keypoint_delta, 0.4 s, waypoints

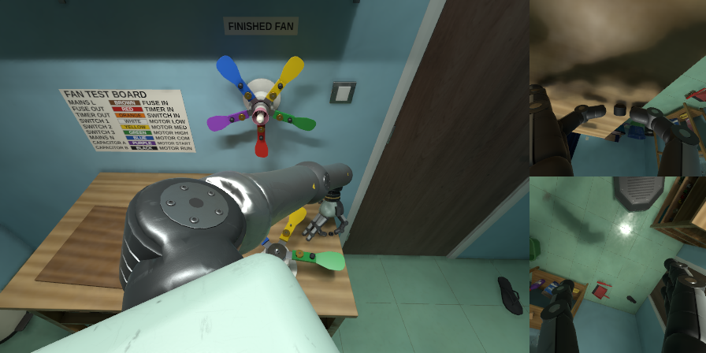R 538 330 -121, 0 100 0, -44 0 90, 126, tips 0 -75 145, 23 74 147, 0 74 147, -23 74 147. L 254 782 516, 3 88 -48, 97 9 22, 30, tips 0 25 129, 23 -100 131, 0 -23 131, -23 -102 129. Base. Head 64 42. Camera 789, 0 67 74, 100 0 0

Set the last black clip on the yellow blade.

R500500499 L500502499505500502497499500t500500500i500498498m500500500r500501501 B500500500
